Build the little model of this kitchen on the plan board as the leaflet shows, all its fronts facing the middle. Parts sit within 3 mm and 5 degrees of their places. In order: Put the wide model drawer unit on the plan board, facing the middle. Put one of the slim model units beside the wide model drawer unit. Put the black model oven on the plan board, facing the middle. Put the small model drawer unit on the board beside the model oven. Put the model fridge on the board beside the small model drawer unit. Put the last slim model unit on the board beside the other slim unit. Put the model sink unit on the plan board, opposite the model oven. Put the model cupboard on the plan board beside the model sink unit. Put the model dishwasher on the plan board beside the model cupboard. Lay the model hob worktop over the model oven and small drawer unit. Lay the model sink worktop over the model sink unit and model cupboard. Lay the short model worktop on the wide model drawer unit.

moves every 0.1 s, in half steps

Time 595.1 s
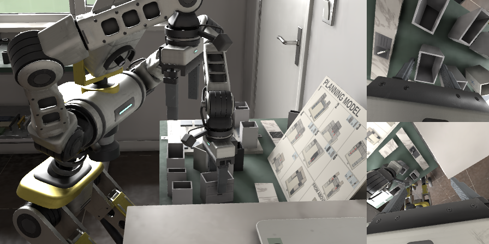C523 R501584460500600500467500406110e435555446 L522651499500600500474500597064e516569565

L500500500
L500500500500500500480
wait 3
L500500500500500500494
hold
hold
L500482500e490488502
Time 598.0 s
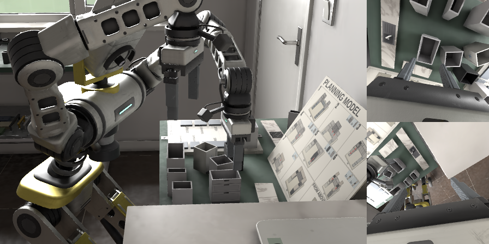C523 R501584460500600500467500406110e435555446 L533638503499600500490500599060e517567572

L504524496
L501518499
L500506500
L500500500500500500500
hold
L500500500500500500504
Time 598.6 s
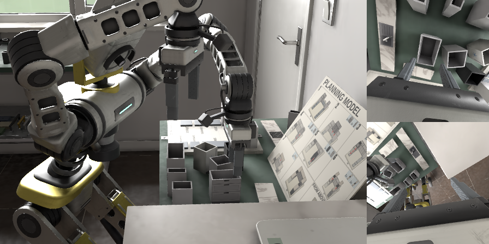C523 R501584460500600500467500406110e435555446 L533642502500600500492500600060e519569571

L499508496
L500518492
L501532493
L501544499
L500538500
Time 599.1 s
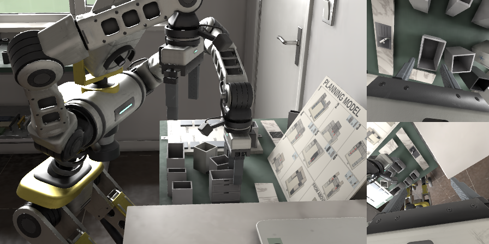C523 R501584460500600500467500406110e435555446 L533648501499600500492500600064e520572569

L500522500
L500510500
hold
hold
L500500500500500500480
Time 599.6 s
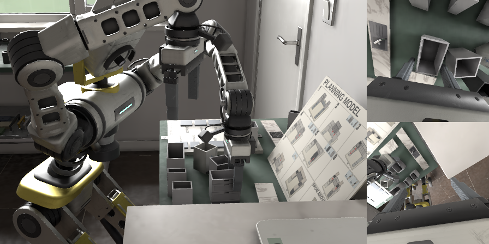C523 R501584460500600500467500406110e435555446 L533651501499600500492500600064e521573569

hold
hold
hold
L500500500500500500493
L500500500500500500504
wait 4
L500480500
L499458501500498500500
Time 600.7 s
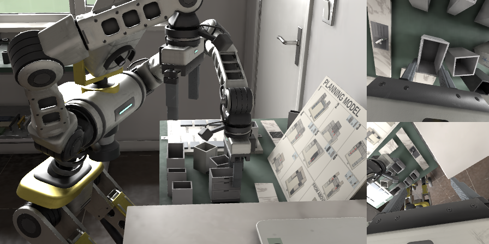C523 R501584460500600500467500406110e435555446 L533648501500600500492500600048e521573569

L502426507499486499500e479466516
L505402518500470500500e471454524
L508388538500444500500e467448537
L511394552500420500500e464446546
L512420562501408501500e464452546
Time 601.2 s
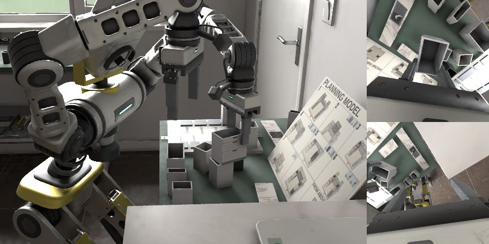C523 R501583460500600500467500406110e435555446 L535622511500600499445501583048e513561577

L512450562501404501500e480470550
L512478562500402500500e502490558
L514494563500400500500e512500562
L514500563500400500500e512506562
L514500563501402501500e512510562
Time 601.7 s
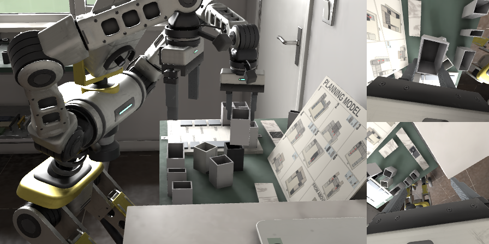C523 R501584460500600500467500406110e435555446 L539618528500600500400500505048e512557594

L514500563501402501500e509508559
L512500562501402499500e507510559
L512500562501400499500e508518561
L512500562500400500500e504518559
L512500565500402500500e502518558
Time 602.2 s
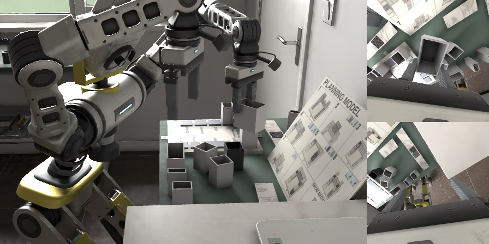C523 R501584460500600500467500406110e435555446 L542618546500600500437500422048e514561610

L512498565500402500500e501520557
L512500562500400500500e501524554
L512500562501400501500e498526551
L514500563501402501500e492522548
L514500563501402499500e492524548
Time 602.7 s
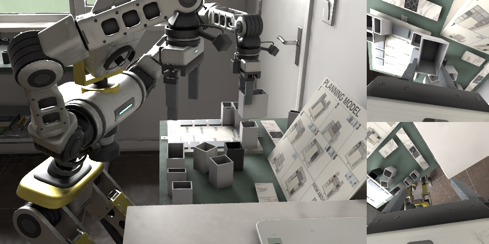C523 R501584460500600500467500406110e435555446 L546618563500600500526500403048e513567626

L512498562501402499500e491524547
L512502562500400500500e489526545
L512512562500400500500e492534545
L512528562500402500500e494540547
L512556562500406500500e497554550
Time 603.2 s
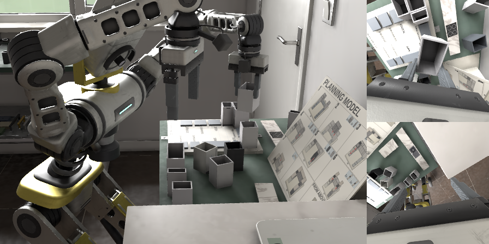C523 R501584460500600500467500406110e435555446 L549622580500600500593500464048e511576639

L512582556503412500500e496558547
L509592539501436501500
L505588521500464500500e503550525
L502564510501484499500e506542517
L500538503e504518504
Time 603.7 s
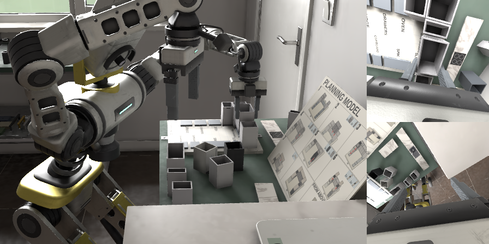C523 R501584460500600500467500406110e435555446 L551644588500600501600500505048e511590648

L499516499500500500500
hold
hold
hold
L500502503
L502506507
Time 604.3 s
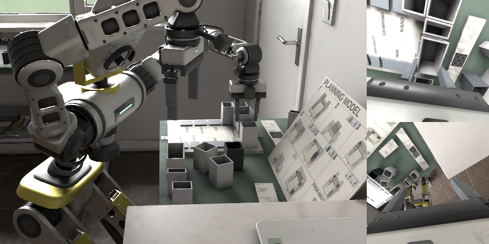C523 R501584460500600500467500406110e435555446 L551645589500600501600500505048e511591648

L500510506
L499510501
L499510501
L500510500
L500508500
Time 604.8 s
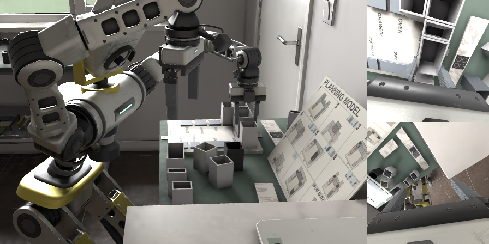C523 R501584460500600500467500406110e435555446 L551648589500600501600500505048e511592649

hold
hold
L500500500500500500511
hold
hold
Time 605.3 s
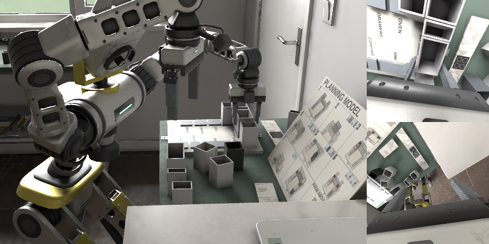C523 R501584460500600500467500406110e435555446 L551648589500600501600500505059e511593649

hold
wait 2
L500480500
L500460500
L503450500
L509452503500502500504
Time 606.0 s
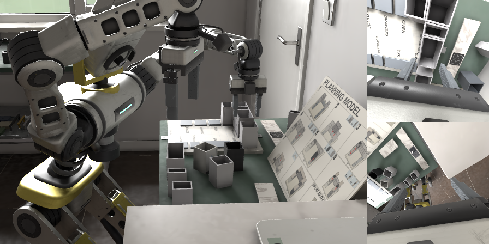C523 R501584460500600500467500406110e435555446 L551640589500600501600500505059e511591648

L530470512500510500500
L557490522500520500500
L590500531500528500500
L612502539500536500500
L621502545500538500500
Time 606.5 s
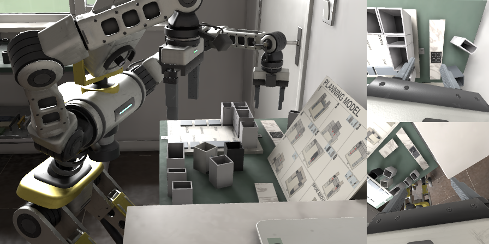C523 R501584460500600500467500406110e435555446 L570637596499600500599501484063e516589643

L621502545499538499500
L607504539500534497500
L587508531500528497500
L554516519501518499500
L523522508
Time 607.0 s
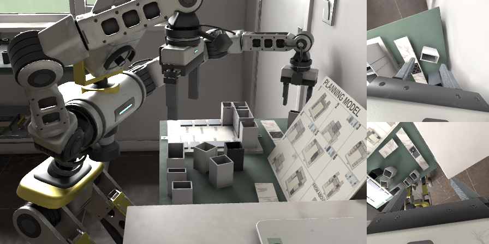C523 R501584460500600500467500406110e435555446 L595640605499600500590501457063e527591628

L506516503
hold
hold
hold
L504508504
L506518508
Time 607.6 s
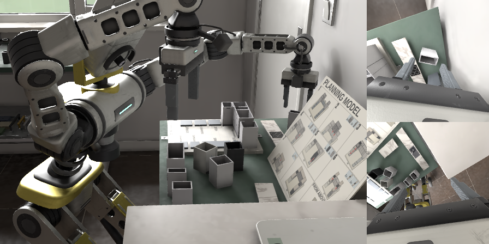C523 R501584460500600500467500406110e435555446 L596642606500600500590500457063e528593628

L503534506
L501544501
L500538500
L500524500
L500510500
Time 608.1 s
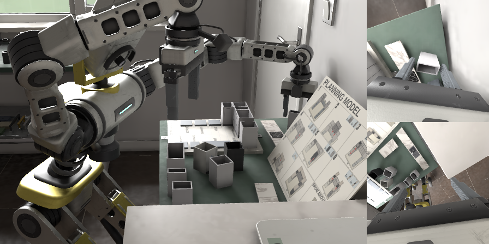C523 R501584460500600500467500406110e435555446 L596651607500600500590500457063e528596629

hold
hold
L500500500500500500480
hold
hold
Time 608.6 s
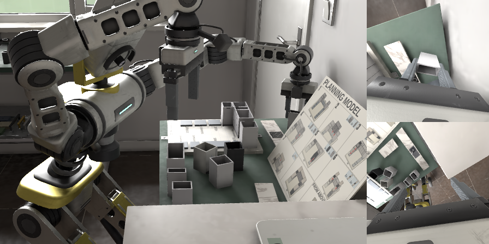C523 R501584460500600500467500406110e435555446 L596651607500600500590500457048e528596629

hold
hold
L500500500500500500493
L500500500500500500504
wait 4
L500480500
L499454499500504500500
L490422493500520500500
L477400486500538500500e486456497
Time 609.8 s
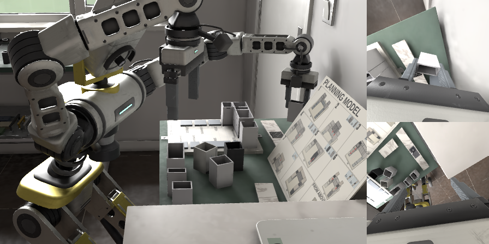C523 R501584460500600500467500406110e435555446 L595639606500600500585500448048e527593629

L460406478500566500500e478458509
L446430473500588500500e475472523
L440464470499598501500e475490531
L440488470499602501500e479500533
L439500468500602500500e481506531
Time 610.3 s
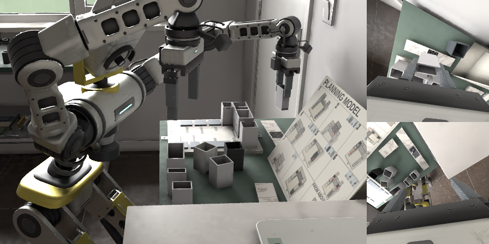C523 R501584460500600500467500406110e435555446 L580626598500600500515500401048e521587635

L439500468500602500500
L440500467501602501500
L442500468500602503500
L440500470499602501500
L439500468499602501500e489504514
